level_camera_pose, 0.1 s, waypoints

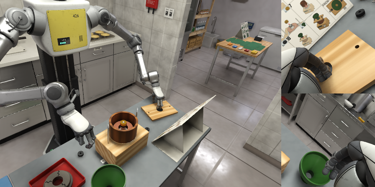R -177 601 507, 0 100 0, 84 0 -55, 37, tips 14 24 134, 26 77 135, 7 78 135, -11 44 71. L 204 842 1110, 0 100 0, -51 0 86, 48, tips 13 -19 134, 26 -83 135, 7 -83 135, -11 -44 62. Base. Camera 865, 6 56 83, 100 -10 0
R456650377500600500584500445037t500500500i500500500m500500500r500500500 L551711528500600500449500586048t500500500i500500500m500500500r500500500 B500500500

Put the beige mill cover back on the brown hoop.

R456650377500600500583500445038t500500499 L551706527500600500449500586033t505453483i497525493m499525492r500500499 B499500500
